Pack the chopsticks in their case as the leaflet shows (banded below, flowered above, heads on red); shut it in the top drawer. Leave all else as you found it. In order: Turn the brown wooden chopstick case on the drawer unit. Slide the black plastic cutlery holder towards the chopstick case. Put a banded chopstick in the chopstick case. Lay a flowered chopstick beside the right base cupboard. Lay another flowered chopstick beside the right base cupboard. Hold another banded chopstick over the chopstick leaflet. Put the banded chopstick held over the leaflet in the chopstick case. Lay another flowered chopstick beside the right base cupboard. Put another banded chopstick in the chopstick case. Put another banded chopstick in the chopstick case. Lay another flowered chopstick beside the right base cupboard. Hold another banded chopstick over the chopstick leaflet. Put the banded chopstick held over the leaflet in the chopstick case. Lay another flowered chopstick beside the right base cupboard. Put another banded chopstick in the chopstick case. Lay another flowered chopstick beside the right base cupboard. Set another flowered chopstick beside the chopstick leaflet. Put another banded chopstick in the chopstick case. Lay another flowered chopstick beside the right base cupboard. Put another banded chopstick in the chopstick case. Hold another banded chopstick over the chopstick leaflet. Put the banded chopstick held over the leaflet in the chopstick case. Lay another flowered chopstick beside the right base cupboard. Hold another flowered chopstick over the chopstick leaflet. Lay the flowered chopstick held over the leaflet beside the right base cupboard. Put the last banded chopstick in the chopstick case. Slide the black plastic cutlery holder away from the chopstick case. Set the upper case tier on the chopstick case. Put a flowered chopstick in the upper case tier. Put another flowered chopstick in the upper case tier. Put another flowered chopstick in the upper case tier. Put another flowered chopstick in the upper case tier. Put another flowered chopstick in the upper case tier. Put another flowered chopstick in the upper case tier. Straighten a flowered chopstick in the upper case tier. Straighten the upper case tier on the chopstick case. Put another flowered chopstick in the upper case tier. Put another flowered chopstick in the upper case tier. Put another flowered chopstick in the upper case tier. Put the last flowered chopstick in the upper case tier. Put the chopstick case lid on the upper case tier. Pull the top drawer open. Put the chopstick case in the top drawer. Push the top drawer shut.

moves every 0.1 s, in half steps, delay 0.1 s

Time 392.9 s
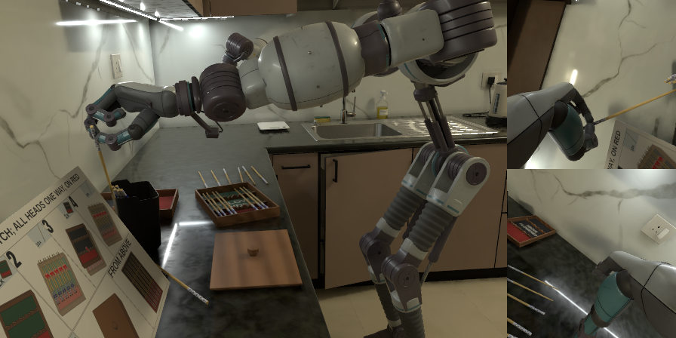C516 R460553674500600501402500482119t521486652i530630654m506630654e551531768 L426533439430551451571553453000t524453633i528432635m509445581e594492455

L501474477
L500486486
L499492490
hold
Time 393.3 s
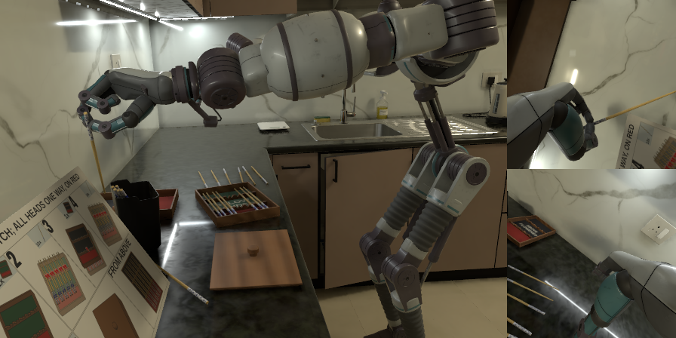C516 R460553674500600501402500482119t521486652i530630654m506630654e551531768 L426527434430551451571553453000t524453632i528433635m509445581e595491455

hold
hold
L528482530506500502500
L555464562515500503500
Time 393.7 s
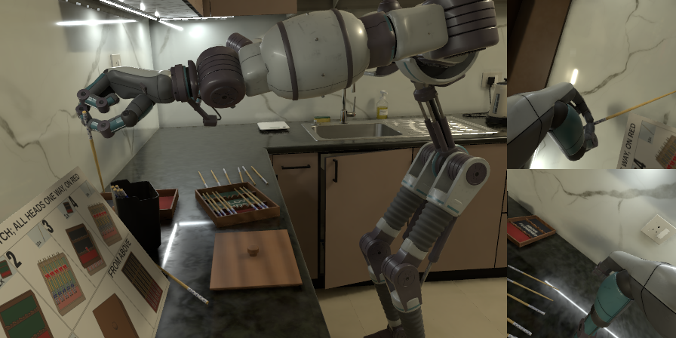C516 R460553674500600501402500482119t521486652i530630654m506630654e551531768 L426527434430551451571553453000t524453632i528433635m509445581e595491455

L571454577521502504500
L572462580522502502500
L567470581523502501500e568484487
L563472584524500499500e563498488
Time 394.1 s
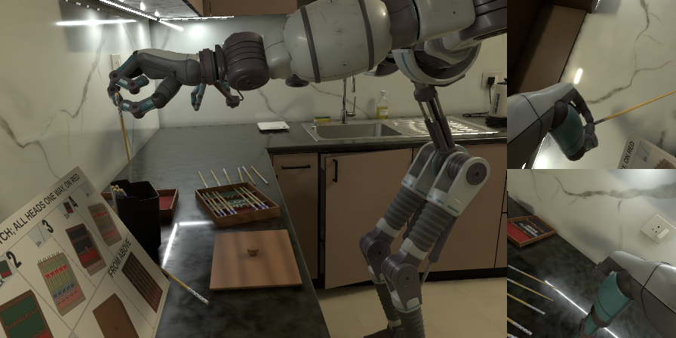C516 R460553674500600501402500482119t521486652i530630654m506630654e551531768 L439519448428555458569560460000t524453632i528433635m509445581e608483452

L559478586525500497500e558516488
L557482592525500497500e550522489
L555484595524500496500e541524491
L552490596525500495500e530522493
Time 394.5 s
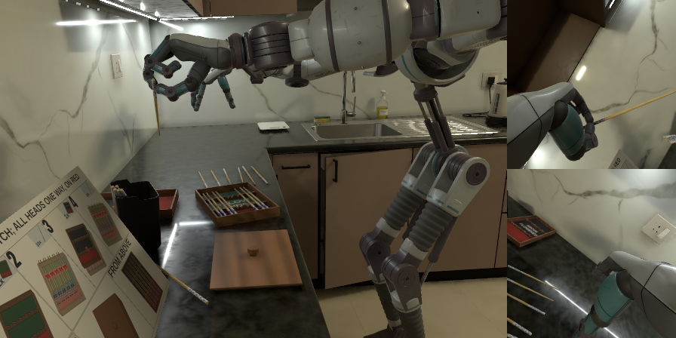C516 R460553674500600501402501482119t521486652i530630654m506630654e551531768 L451515466429562468570565471000t524453632i528433635m509445581e620485449

L545500596525500495500e518510498
L538506599526498493500
L535514601524498492500
L530520601524498489500
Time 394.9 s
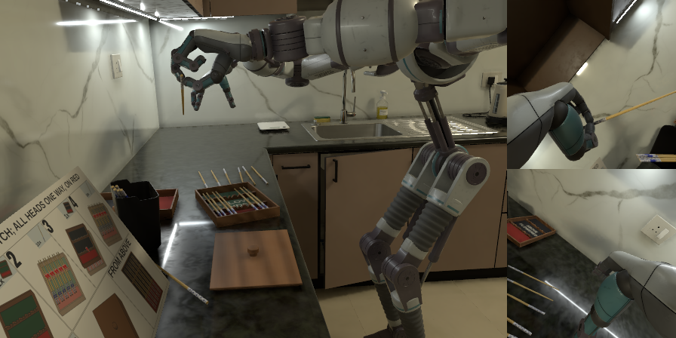C516 R460553674500600501402500482119t521486652i530630654m506630654e551531768 L461515487431569479573567484000t524453632i528433635m509445581e624487449

L526528600522498488500e476486504
L519532600522496488500e460480507
L512538599520496487500e447478511
L508544598521496485500
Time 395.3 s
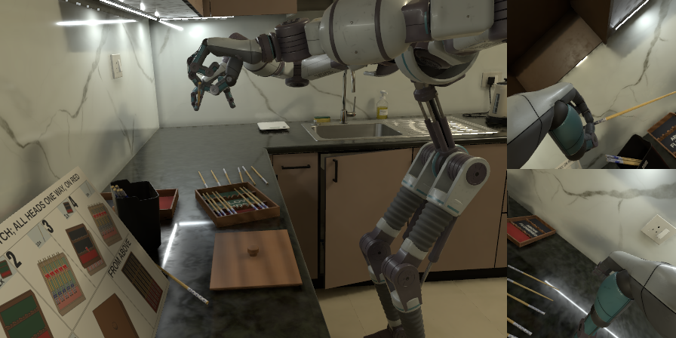C516 R460553674500600501402500482119t521486652i530630654m506630654e551531768 L467520508437577489578563496000t524453632i528433635m509445581e619485449

L505552596520496484500
L498554594518496483500
L495558592515496484500e413482527
L492560590515496484500e410482532
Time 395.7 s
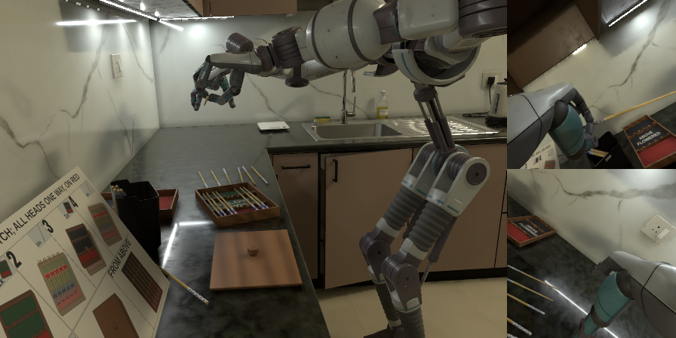C516 R460553674500600501402500482119t521486652i530630654m506630654e551531768 L469531528446584499584554507000t524453632i528433635m509445581e605482452

L487562587514496483500e409490534
L484568583514496483500e407498537
L483568582511496483500e409502541
L481570581510496485500e409504546
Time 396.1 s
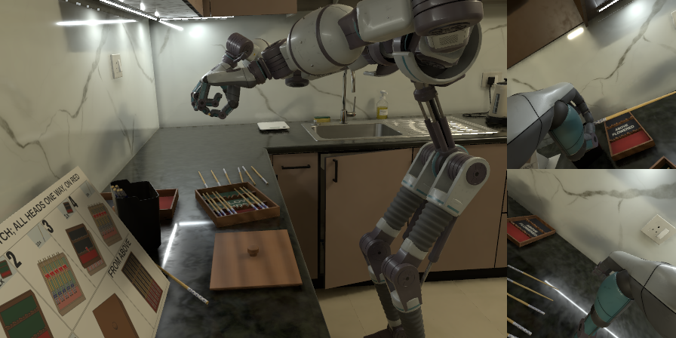C516 R460553674500600501402500482119t521486652i530630654m506630654e551531768 L467544547457590506589542515000t524453632i528433635m509445581e587480459

L477572580510496485500
L476576577509496482500
L473576575508496484500e414522556
L470574571508496484500e419520559
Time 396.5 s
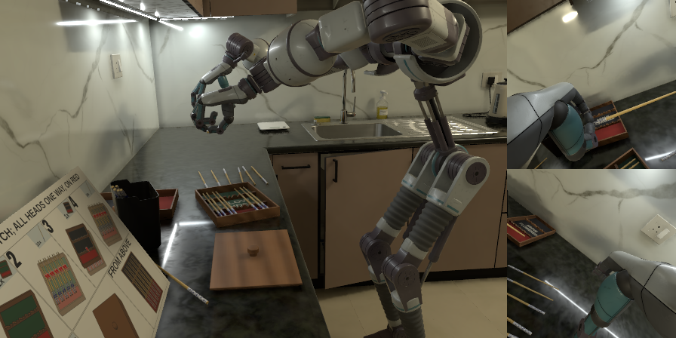C516 R460553674500600501402501482119t521486652i530630654m506630654e551530768 L463560563467594512593530520000t524453632i528433635m509445581e568483470

L470576571505496484500e421526563
L469574570505498484500e425530564
L469584570505498484500e429538566
L466582566505498484500e433540566
